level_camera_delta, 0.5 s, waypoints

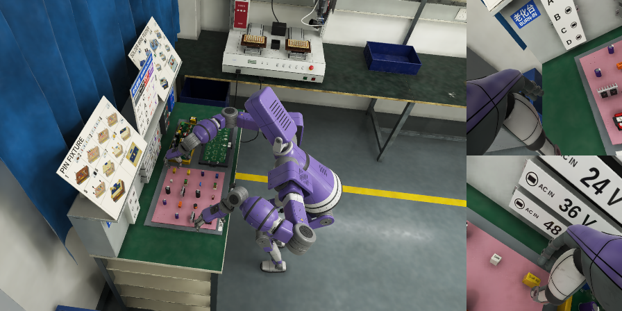R -248 1416 1209, 0 100 0, -99 0 11, 35, tips 15 21 124, 24 71 125, 7 71 125, -10 41 66. L -27 1283 778, 0 100 0, 98 0 19, 96, tips 15 12 123, 21 -106 124, 4 -106 125, -13 -107 122. Base. Camera 1480, 4 73 68, 100 -6 0

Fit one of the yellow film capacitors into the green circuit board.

R500526496500500500484t500507500i500490500m500490500r500500498 L500500500500501500500 B500500500
